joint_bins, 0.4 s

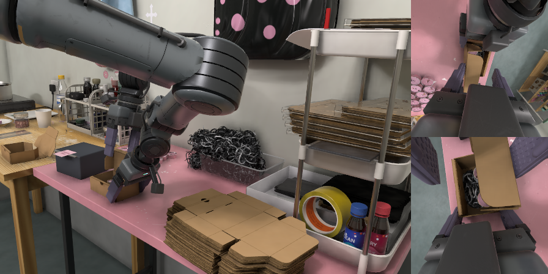R joints 68 40 -101 100 -39 0 53, 430 -48 19, 0 58 -82, 100 -1 0, 84. L joints 97 1 -116 78 -69 26 76, 445 -7 117, -26 0 -97, -97 1 26, 64. Torso joints 464. Base. Camera -92 -762 415, 74 62 -27, 65 -76 3

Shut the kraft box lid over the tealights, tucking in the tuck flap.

128 128 128 128 128 128 128 227 119 135 132 150 132 110 144 174 128 128 128 128
